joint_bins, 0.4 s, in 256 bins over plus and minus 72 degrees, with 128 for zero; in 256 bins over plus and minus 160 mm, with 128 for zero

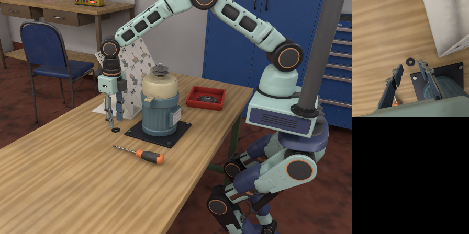R joints -25 53 5 72 -5 55 32, 570 291 52, 0 0 -100, -1 -100 0, 50. Torso joints 264. Base. Camera -41 1136 606, 35 -82 -46, -91 -41 4

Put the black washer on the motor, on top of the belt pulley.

128 128 128 128 128 128 128 92 128 128 128 128
